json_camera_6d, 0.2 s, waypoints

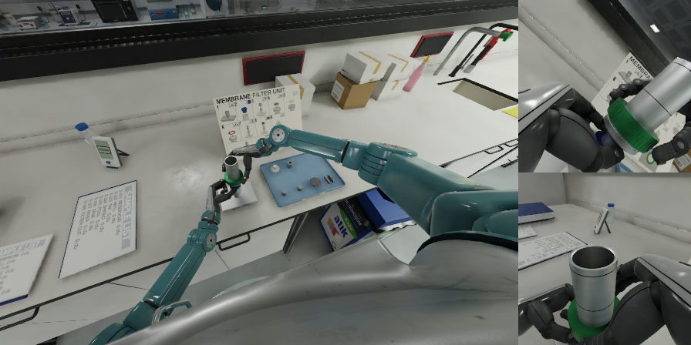R -90 8 632, -38 88 29, -79 -48 39, 75, tips 15 2 124, 22 92 125, 4 92 125. L -98 41 658, 76 -50 43, 65 60 -46, 10, tips 16 -29 124, 16 -63 126, 7 -45 65. Base. Camera 653, 0 -62 -78
{"right": {"position": [-0.090, 0.008, 0.632], "rotation": [-0.480, 0.080, -0.874, -0.788, -0.476, 0.390], "gripper": 0.075, "thumb": [0.015, 0.002, 0.124], "index": [0.022, 0.092, 0.125], "middle": [0.004, 0.092, 0.125]}, "left": {"position": [-0.098, 0.041, 0.658], "rotation": [0.023, -0.629, -0.777, 0.654, 0.597, -0.465], "gripper": 0.010, "thumb": [0.016, -0.029, 0.124], "index": [0.016, -0.063, 0.126], "middle": [0.007, -0.045, 0.065]}, "base": [0.000, 0.000, 0.000]}

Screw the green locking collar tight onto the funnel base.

{"right": {"position": [-0.093, 0.008, 0.630], "rotation": [-0.273, 0.169, -0.947, -0.936, -0.273, 0.221], "gripper": 0.075, "thumb": [0.015, 0.001, 0.124], "index": [0.022, 0.092, 0.125], "middle": [0.004, 0.092, 0.125]}, "left": {"position": [-0.098, 0.041, 0.658], "rotation": [0.022, -0.629, -0.777, 0.653, 0.597, -0.465], "gripper": 0.000, "thumb": [0.018, -0.034, 0.123], "index": [0.017, -0.056, 0.124], "middle": [0.007, -0.044, 0.065]}, "base": [0.000, 0.000, 0.000]}
